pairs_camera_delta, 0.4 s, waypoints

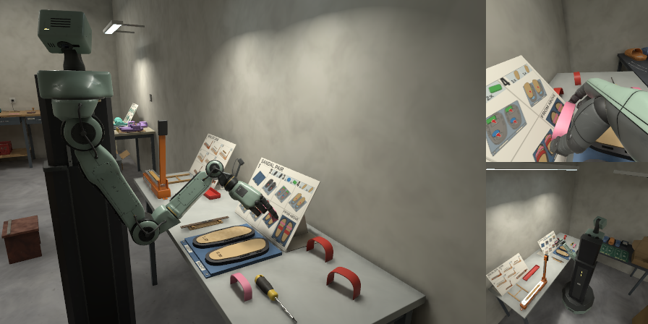R 97 190 1251, 61 62 50, 46 24 -86, 58, tips 21 5 149, 18 112 151, 8 54 76, -13 51 67. Base. Camera 644, 1 -97 -26

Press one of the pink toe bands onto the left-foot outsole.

position x=+1 y=+1 z=-1 rotation rx=+0.1 ry=+0.0 rz=+0.0 grip=-15 thumb thumb_x=+2 thumb_y=+36 thumb_z=-4 index index_x=+3 index_y=-36 index_z=-1 middle middle_x=+0 middle_y=+0 middle_z=+0 ring ring_x=+0 ring_y=+0 ring_z=+0 | base forward=-26 left=+0 turn_left=+0.0
